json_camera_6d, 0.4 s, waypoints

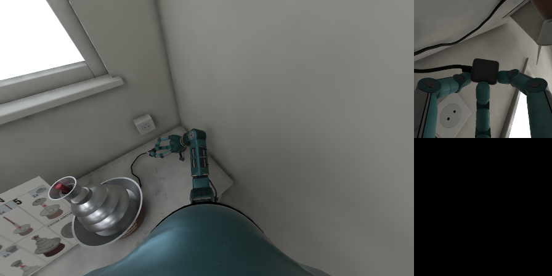R -267 51 701, -98 19 2, -6 -18 -98, 29, tips 0 -27 152, 27 15 153, 9 -5 132. Base. Head 0 51. Camera 688, 0 -63 -78
{"arm": {"position": [-0.267, 0.051, 0.701], "rotation": [0.186, 0.964, -0.191, -0.060, -0.183, -0.981], "gripper": 0.029, "thumb": [0.000, -0.027, 0.152], "index": [0.027, 0.015, 0.153], "middle": [0.009, -0.005, 0.132]}, "base": [0.000, 0.000, 0.000], "head": [-0.001, 0.892]}

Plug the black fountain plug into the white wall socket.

{"arm": {"position": [-0.271, 0.019, 0.710], "rotation": [-0.065, 0.841, -0.537, -0.063, -0.540, -0.839], "gripper": 0.015, "thumb": [0.000, 0.000, 0.138], "index": [-0.013, -0.004, 0.128], "middle": [0.009, -0.002, 0.134]}, "base": [0.000, 0.000, 0.000], "head": [-0.002, 0.892]}
